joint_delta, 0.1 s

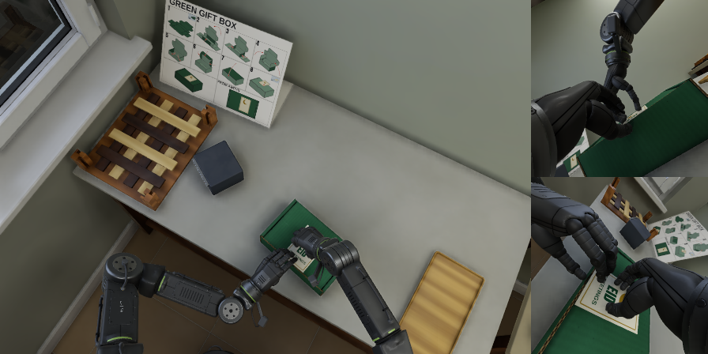R joints 82 20 -86 78 92 -55 -17, 565 36 86, 0 -2 -100, 32 95 -2, 32, tips 13 17 104, 19 62 105, 4 62 105, -11 63 102, -23 64 92. L joints 49 44 -88 122 133 63 -78, 513 50 87, 79 -28 -54, -53 13 -84, 27, tips 12 -20 105, 17 -59 105, 3 -60 105, -10 -60 102, -23 -62 92. Torso joints 610. Base. Camera 263 -15 1316, 33 19 -93, 50 -87 0

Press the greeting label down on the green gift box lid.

R506500501503503488506506t500497500i499504500m500505502r500503500l500503500 L467515484514452515516517t500509500i500492500m500493500r500492500l500493500 B500500500
